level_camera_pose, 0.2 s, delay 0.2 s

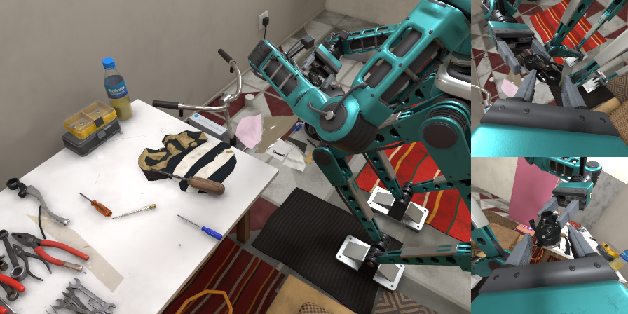R 218 602 889, -46 0 -89, -73 -57 38, 70. L 189 585 828, 61 68 41, 31 27 -91, 50. Camera 771, -1 72 69, 100 1 0
R555651472454500411427443538070 L547646457561568541531527409050

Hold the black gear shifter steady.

R554651471454500411427443538070 L547646457561568541531527409041
